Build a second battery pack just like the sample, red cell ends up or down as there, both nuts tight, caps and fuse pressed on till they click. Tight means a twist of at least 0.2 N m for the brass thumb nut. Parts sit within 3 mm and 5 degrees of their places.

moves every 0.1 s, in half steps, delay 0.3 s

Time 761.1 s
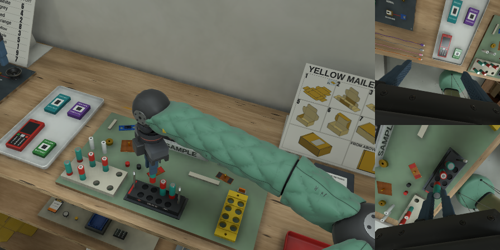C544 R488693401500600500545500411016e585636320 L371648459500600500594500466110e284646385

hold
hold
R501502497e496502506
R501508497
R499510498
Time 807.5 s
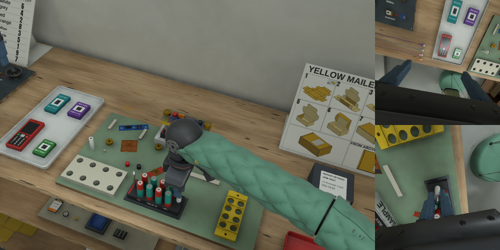C544 R507703391500600500463501407012e598642303 L371648460500600500594500466110e284646385

hold
hold
R501498497500500500515
R501498497500500500509
hold
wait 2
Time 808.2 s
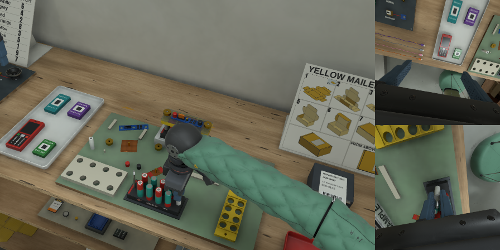C544 R507706391500600501463501407012e599644303 L371648459500600500594500466110e284646385

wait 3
R501476497
R499452498e493478505
R491430504e486466513
R480424513500500500508
R455444533
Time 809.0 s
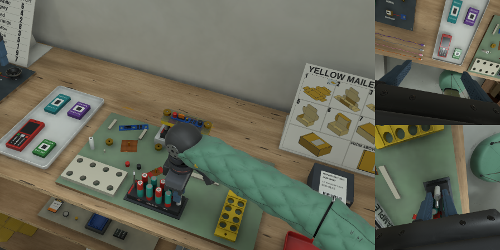C544 R507704391500600500463500407021e599644303 L371648460500600500594500466110e284646385

R431468552
R420488561e435492591
R419494564e430492589
R418496562e428496586
R419496559e427500582
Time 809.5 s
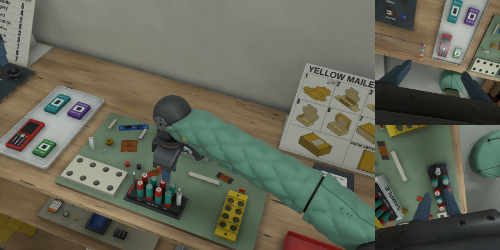C544 R498690398500600500463500407029e591635313 L371647459500600500594500466110e284646385

R420496561e420504583
R422498560e420506576
R418500562e416508573
R420500561e415510570
R422504560e413514566
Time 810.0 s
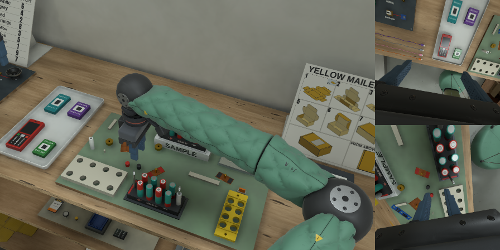C544 R476689416501600500463500407029e572633334 L371648460500600500594500465110e284646385

R422510560501500502500e412518562
R420520561
R423528558
R437542547
R454552535
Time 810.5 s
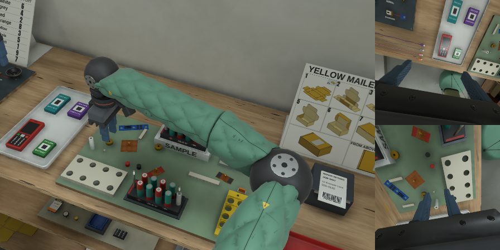C544 R453691433500600499463500407029e550633351 L371648460500600500594500466110e284646385

R476550519
R492536506
R499520498
hold
hold
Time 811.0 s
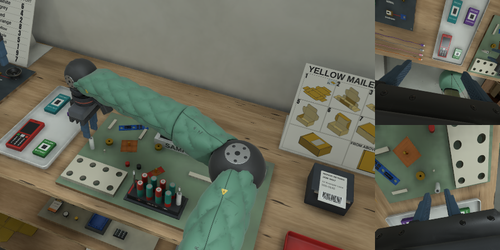C544 R438703445500600499463499407029e534640361 L371648460500600500594500465110e284646385

hold
R501510497
R501520497
R501522497
R499518498
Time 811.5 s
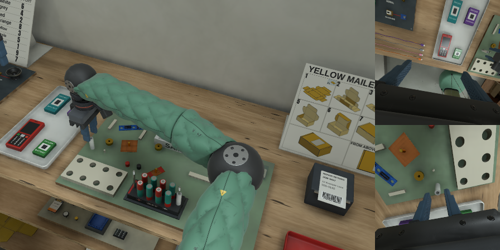C544 R438705445500600500463500407029e534642361 L371648459500600500594500466110e284646385

hold
R501500497
R503496497500500500470
hold
R501498497
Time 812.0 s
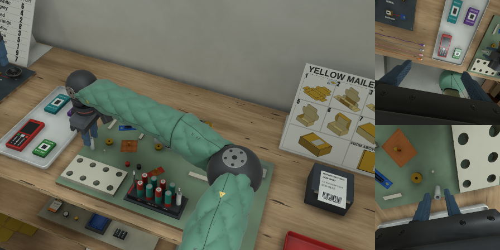C544 R438711445500600500463500407029e534645362 L371648460500600500594500466110e284646385

hold
hold
hold
R501474497
R503446497
R508418492
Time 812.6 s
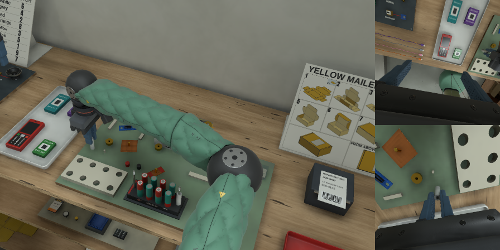C544 R438711445500600500463500407012e534645362 L371648459500600500594500466110e284646385

R514404483
R526400469
R539410455e531460476
R554430439e550466465
R565450428
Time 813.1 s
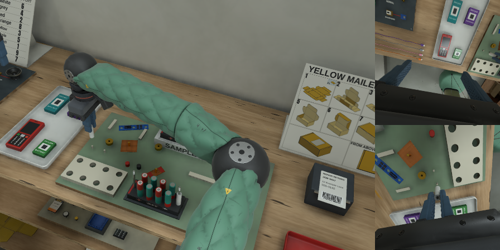C544 R440693443500600500463500407012e535637360 L371648459500600500594500466110e284646385

R570470421
R574484415
R574494415
R573498418
R570500420e569508444
